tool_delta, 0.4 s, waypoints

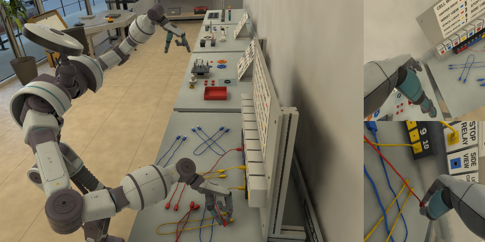R 107 919 787, 17 76 -63, 98 -6 19, 0, tips 21 43 152, 25 72 155, 9 55 79. L -60 519 1754, 0 100 0, -99 0 14, 85, tips 21 14 152, 22 -129 153, 8 -54 93. Base. Camera 1830, -3 50 86, 100 6 0

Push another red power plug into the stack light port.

R517534341482502478501t503520493i503480492m500500500 L500500500500500500499t500500500i500500500m500500500 B500500500
